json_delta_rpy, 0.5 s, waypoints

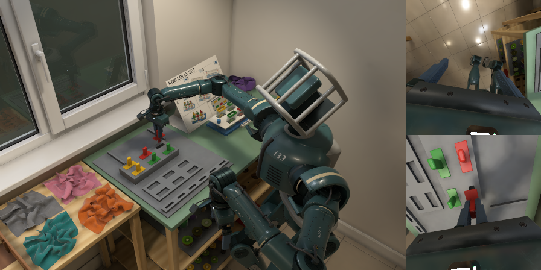R 461 -500 118, 0 0 -100, 58 -81 0, 11. L 363 206 249, 0 0 -100, 0 -100 0, 110. Base. Camera 584 871 1136, -19 -78 -60, -97 24 0

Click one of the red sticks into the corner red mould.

{"right": {"position": {"x": -157.4, "y": -87.9, "z": 23.4}, "rotation": {"roll": 0.0, "pitch": -0.2, "yaw": -0.5}, "grip": 0.00}, "left": {"position": {"x": -0.2, "y": -0.4, "z": 0.2}, "rotation": {"roll": 0.1, "pitch": 0.0, "yaw": 0.0}}, "base": {"forward": -0.3, "left": -0.1, "turn_left": 0.0}}
